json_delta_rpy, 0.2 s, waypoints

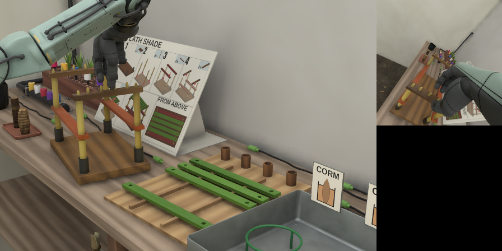R 720 52 261, 0 9 -100, 22 97 9, 32, tips 20 31 148, 31 82 150, 8 82 150, -13 49 78. Base. Camera 109 -1100 585, 56 76 -33, 80 -60 -1

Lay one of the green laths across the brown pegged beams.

{"arm": {"position": {"x": -2.6, "y": -22.5, "z": 9.9}, "rotation": {"roll": 1.1, "pitch": -0.3, "yaw": -3.0}, "grip": 0.28, "thumb": {"thumb_x": 0.2, "thumb_y": -0.4, "thumb_z": 0.0}, "index": {"index_x": 0.0, "index_y": 0.2, "index_z": 0.0}, "middle": {"middle_x": 0.0, "middle_y": 0.2, "middle_z": 0.0}, "ring": {"ring_x": 0.0, "ring_y": 0.1, "ring_z": 0.4}}, "base": {"forward": 0.2, "left": 0.0, "turn_left": 0.0}}
